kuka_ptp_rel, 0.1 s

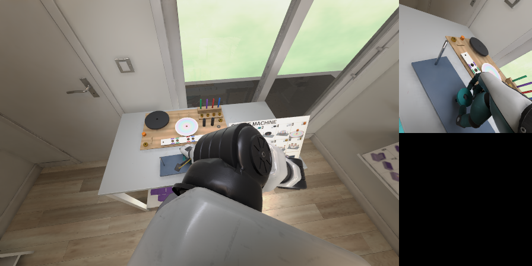R joints -46 26 125 -14 -53 60, 213 -353 856, 0 0 -100, 86 -51 0, 24, tips 17 20 107, 17 73 107, 6 45 64, -10 42 58, -22 41 53. Torso joints 455. Base. Head -67 53. Camera 17 -73 1549, 24 -55 -80, -92 -39 0

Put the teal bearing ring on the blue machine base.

PTP_REL {A1 0.36, A2 -0.38, A3 -0.21, A4 0.04, A5 -0.02, A6 -0.45}
GRIP(9.2)
